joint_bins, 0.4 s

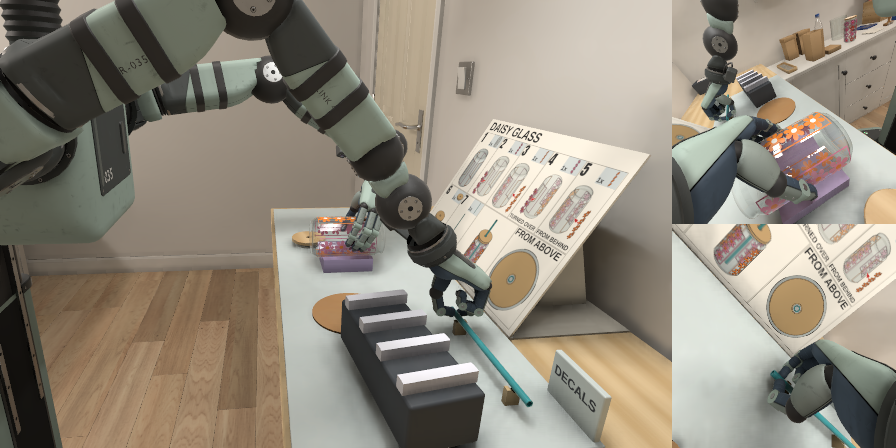R joints 125 2 14 91 17 3 3, 612 -158 25, -1 0 -100, 100 -8 -1, 0, tips 14 30 89, 16 44 91, 5 37 57, -8 34 51. L joints 106 12 19 57 -52 -71 -35, 497 89 65, -49 0 -87, 1 100 0, 73, tips 13 3 104, 18 -83 104, 3 -83 105, -10 -82 102. Torso joints 699. Base. Camera 342 -687 356, 16 93 -32, 99 -16 3

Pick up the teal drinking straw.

137 132 129 131 126 123 127 0 128 128 128 128 128 128 128 128 127 128 128 126 141 128 125 138 125 132 130 185 128 128 128 128 128 128 128 128 128 128 128 128 128 128 128 128
